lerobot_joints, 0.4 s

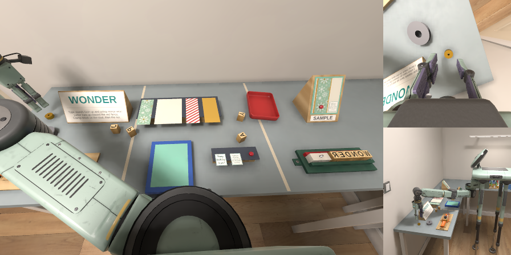R joints -66 104 88 30 85 103 67, 667 538 88, 1 1 -100, 52 85 1, 44. Torso joints 538. Base. Head -3 52. Camera 231 -4 461, 61 -3 -79, -5 -100 0
{"j1.pos": -66.0, "j2.pos": 104.4, "j3.pos": 88.0, "j4.pos": 29.6, "j5.pos": 84.6, "j6.pos": 102.6, "j7.pos": 66.8, "grip.pos": 36, "t1.pos": 538.3, "forward.pos": 0.0, "left.pos": 0.0, "turn_left.pos": 0.0, "pan.pos": -3.0, "tilt.pos": 52.0}

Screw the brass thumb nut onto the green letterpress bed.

{"j1.pos": -67.1, "j2.pos": 102.7, "j3.pos": 88.4, "j4.pos": 32.3, "j5.pos": 85.2, "j6.pos": 100.2, "j7.pos": 65.1, "grip.pos": 36, "t1.pos": 538.4, "forward.pos": 0.0, "left.pos": 0.0, "turn_left.pos": 0.0, "pan.pos": -3.2, "tilt.pos": 51.9}
